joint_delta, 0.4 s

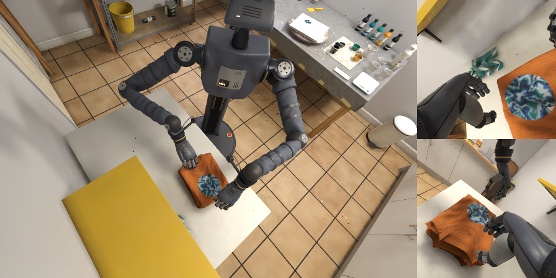R joints 40 53 -52 125 49 -56 21, 481 -123 147, 13 11 -99, 73 66 17, 44, tips 15 17 125, 21 76 126, 4 77 125, -12 77 122, -28 79 109. L joints 65 26 -65 84 59 -64 12, 632 49 155, 0 0 -100, -77 64 0, 42, tips 15 -18 124, 21 -75 125, 4 -75 125, -13 -75 122, -28 -78 109. Torso joints 706. Base. Camera 808 -113 1040, -46 6 -89, -12 98 13

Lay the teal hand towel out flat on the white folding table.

R501498499499500498500499i500500500m500499500l500500500 L500501500499502500498501t500500500i500500500m500500500r500500500l500500500 B513500485
